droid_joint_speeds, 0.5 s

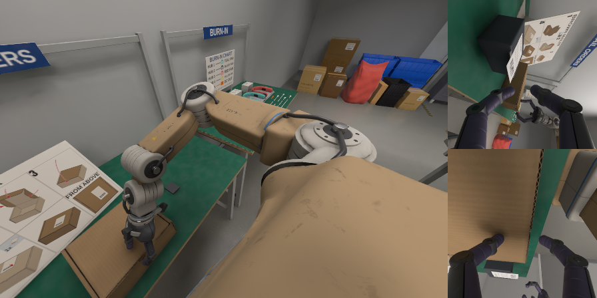R joints 89 18 -110 107 -45 -9 -8, 338 -27 107, 5 43 -90, -100 -2 -6, 54, tips 0 -37 146, 0 34 147. L joints 16 78 -101 102 58 27 -110, 296 340 118, 75 -64 -18, 29 6 96, 23, tips 0 20 146, 0 -20 146. Torso joints 577. Base. Head -57 42. Camera 62 -67 633, 41 -62 -67, -83 -55 0

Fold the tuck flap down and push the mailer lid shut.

[0.15, 0.00, 0.03, -0.04, -0.07, 0.27, 0.04, 0.58, 0.000, 0.002, -0.001, 0.000, 0.000, 0.000, 0.01, 0.04, 0.00, -0.01, -0.03, 0.02, -0.07, 0.81, 0.000, 0.000, 0.000, 0.000, 0.000, 0.000, 0.000, 0.000, 0.000, 0.000, 0.00, 0.00]
